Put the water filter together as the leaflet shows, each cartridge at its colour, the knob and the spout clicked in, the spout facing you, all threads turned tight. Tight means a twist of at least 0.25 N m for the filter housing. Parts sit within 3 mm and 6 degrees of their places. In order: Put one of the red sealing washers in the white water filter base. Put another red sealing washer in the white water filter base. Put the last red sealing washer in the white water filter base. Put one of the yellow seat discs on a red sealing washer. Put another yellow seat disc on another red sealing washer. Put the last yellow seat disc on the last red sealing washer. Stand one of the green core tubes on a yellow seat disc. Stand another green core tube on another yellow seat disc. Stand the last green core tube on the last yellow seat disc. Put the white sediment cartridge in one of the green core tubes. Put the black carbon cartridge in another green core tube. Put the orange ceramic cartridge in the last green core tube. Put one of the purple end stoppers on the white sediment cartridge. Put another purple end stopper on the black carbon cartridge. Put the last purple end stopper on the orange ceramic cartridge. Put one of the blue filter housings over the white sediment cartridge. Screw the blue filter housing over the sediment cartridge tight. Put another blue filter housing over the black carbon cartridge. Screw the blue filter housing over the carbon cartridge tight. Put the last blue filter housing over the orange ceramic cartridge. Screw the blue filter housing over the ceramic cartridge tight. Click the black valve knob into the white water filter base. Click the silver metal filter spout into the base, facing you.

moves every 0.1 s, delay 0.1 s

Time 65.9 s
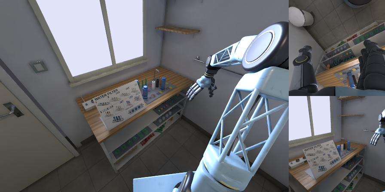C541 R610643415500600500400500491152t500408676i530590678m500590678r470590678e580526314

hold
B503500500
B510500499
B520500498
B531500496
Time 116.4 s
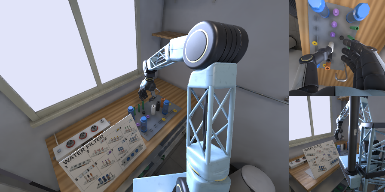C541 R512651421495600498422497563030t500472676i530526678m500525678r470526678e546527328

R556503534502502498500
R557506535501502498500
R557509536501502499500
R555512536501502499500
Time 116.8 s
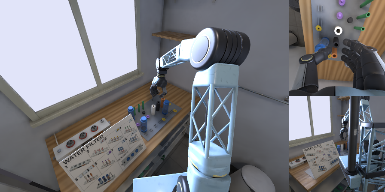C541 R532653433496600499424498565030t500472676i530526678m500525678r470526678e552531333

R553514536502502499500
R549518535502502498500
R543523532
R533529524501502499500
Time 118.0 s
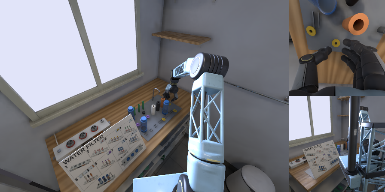C541 R565688455498600501427498568030t500472676i530526678m500525678r470526678e565557358

R500502499
hold
hold
R501505500
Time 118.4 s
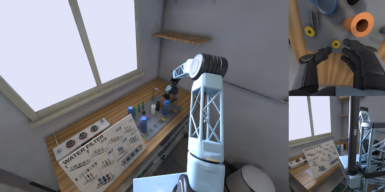C541 R565689455498600501427498568030t500472676i530526678m500525678r470526678e565557358

R501512499
R501520499
R500522499
R500518499
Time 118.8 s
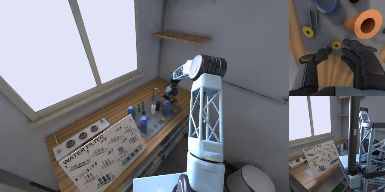C541 R565693455498600501427498568030t500472676i530526678m500525678r470526678e566559360

R500511500
hold
hold
hold
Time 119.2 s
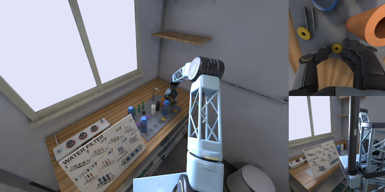C541 R565699455498600501427498568030t500472676i530526678m500525678r470526678e566561362

Rt500502500i500499500m500499500r500499500
Rt500505500i500495500m500495500r500495500
Ri500492500m500492500r500492500
Rt500505500i500490500m500496500r500495500
Rt500505500i500495500m500495500r500495500
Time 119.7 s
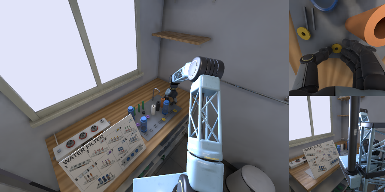C541 R565698455498600501427498568021t500476676i530521678m500520678r470521678e566561361

Rt500505500i500496500m500496500r500496500
Rt500501500i500499500m500499500r500499500
R500501499t500504498i500498499m500498499r500499499
Rt500507497i500497499m500497498r500498499
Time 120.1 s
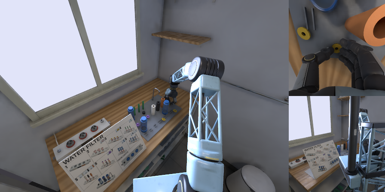C541 R565698455498600501427498568016t500480676i530516678m500519678r470517678e566561361

Rt500508496i500496498m500495498r500497498
R500500500t500506498r500497499
R500498500
R500494500i500499500
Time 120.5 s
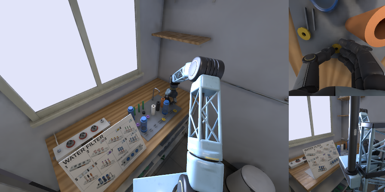C541 R565698455498600501427498568013t500483674i530513676m500519678r470515676e566561361

R500485500
R500478500
R500476500
R500480500
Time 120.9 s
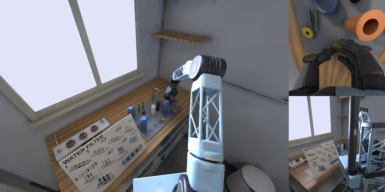C541 R565691455498600501427498568013t500483674i530512676m500519678r470514676e566557359

R500489500
hold
hold
hold
hold
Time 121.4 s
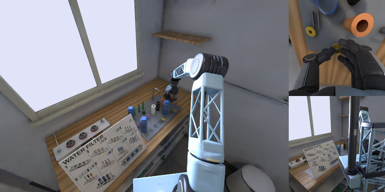C541 R565688455498600501427498568013t500483674i530512676m500519678r470514676e566556358

R500494500
R500488500
R500478500
R500470500
R500461500
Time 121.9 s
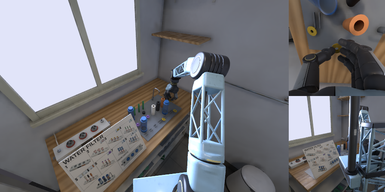C541 R565684455498600501427498568013t500483674i530512676m500519678r470514676e565554356

R497457498
R489458494500499500500
R478463488500498500500
R465469481500497500500
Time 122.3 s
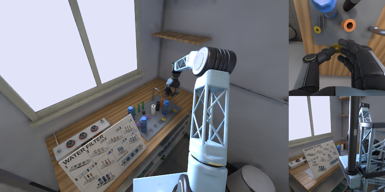C541 R563667454498600502427498568013t500483674i530512676m500519678r470514676e563547350

R455475476500497500500
R447480472499497500500
R444484470499496500500
R442488469499496500500
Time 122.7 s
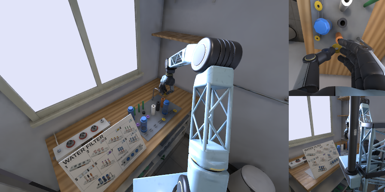C541 R546657445498600502424497565013t500483674i530512676m500519678r470514676e556537341

R442491469500496500500
R441493469500496500500
R441495468499496501500
R441497468499496501500
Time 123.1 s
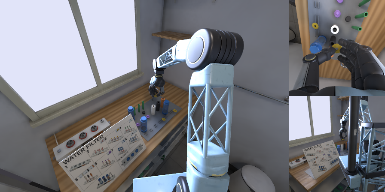C541 R519652431499600502420498560013t500483674i530512676m500519678r470514676e545529331

R441499468499496501500
R441499468500496500500
R441500469500496500500
R441500469500496501500
